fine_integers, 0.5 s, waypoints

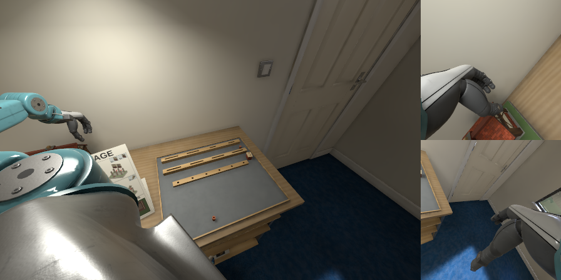R 429 -200 308, 0 0 -100, 100 0 0, 96, tips 15 -12 123, 21 106 124, 4 106 125. L 91 788 219, -3 1 -100, -61 -79 1, 40, tips 15 -19 125, 22 -74 126, 4 -74 126. Base. Head 43 41. Camera 109 57 615, 55 51 -66, 68 -73 0
42859,-19972,30845,22215,22210,-7,9600,1501,-1202,12307,2122,10563,12425,403,10632,12533,9132,78772,21906,29740,-10083,-447,4030,1467,-1892,12460,2156,-7420,12560,383,-7423,12577,0,0,0,7513,7225

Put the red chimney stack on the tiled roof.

42859,-19976,30845,22217,22211,1,9600,1500,-1198,12309,2123,10560,12426,403,10630,12534,25738,67617,19363,27455,-15565,-683,4046,1480,-1888,12462,2153,-7426,12557,380,-7408,12575,-19,10,0,7492,7223
